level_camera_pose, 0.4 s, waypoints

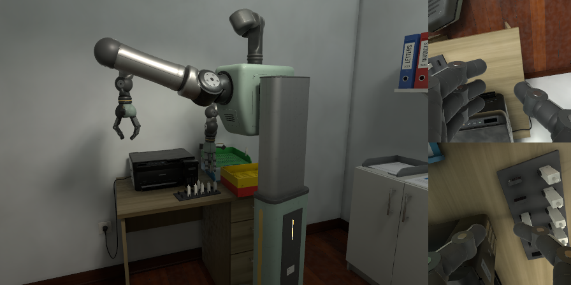R -40 437 1537, -9 99 5, 18 7 -98, 28, tips 0 -24 145, 23 101 131, 0 22 146, -23 103 129. L -400 206 1233, 1 100 -1, -100 0 -10, 29, tips 0 25 145, 23 -22 147, 0 -22 147, -23 -23 147. Base. Camera 582, 0 19 98, 100 1 0
R490609634491599505518507402028t500500500i500500500m500500500r500500500 L400552558501600499400500490029t500500500i500500500m500500500r500500500 B500500500

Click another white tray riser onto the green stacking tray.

R492619614499600500545500411029i500502498m500501500 Lr500499500
